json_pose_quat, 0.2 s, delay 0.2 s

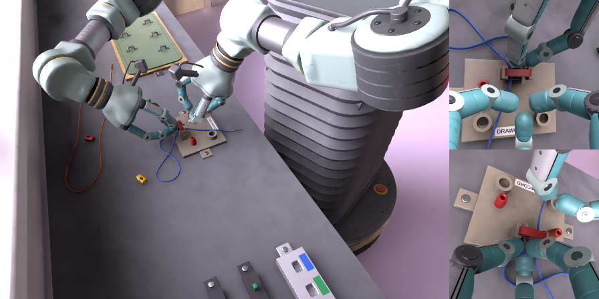R 487 -172 37, -54 45 -71, 59 80 5, 0, tips 0 -9 145, 7 6 145, -5 3 144. L 439 -144 60, 36 -41 -84, 9 -88 47, 13, tips 0 14 132, 12 -8 133, -12 -7 132. Base. Camera 752 303 527, -44 -50 -74, -68 73 -8
{"right": {"position": [0.487, -0.172, 0.037], "rotation": [0.353, -0.280, -0.882, -0.142], "gripper": 0.000, "thumb": [0.000, -0.009, 0.145], "index": [0.007, 0.006, 0.145], "middle": [-0.005, 0.003, 0.144]}, "left": {"position": [0.439, -0.144, 0.060], "rotation": [0.228, 0.955, 0.089, 0.165], "gripper": 0.013, "thumb": [0.000, 0.014, 0.132], "index": [0.012, -0.008, 0.133], "middle": [-0.012, -0.007, 0.132]}, "base": [0.000, 0.000, 0.000]}

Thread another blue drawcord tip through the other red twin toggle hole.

{"right": {"position": [0.486, -0.171, 0.037], "rotation": [0.354, -0.279, -0.881, -0.143], "gripper": 0.015, "thumb": [0.000, -0.017, 0.147], "index": [0.015, 0.008, 0.147], "middle": [-0.013, 0.007, 0.147]}, "left": {"gripper": 0.012, "index": [0.012, -0.007, 0.133]}}
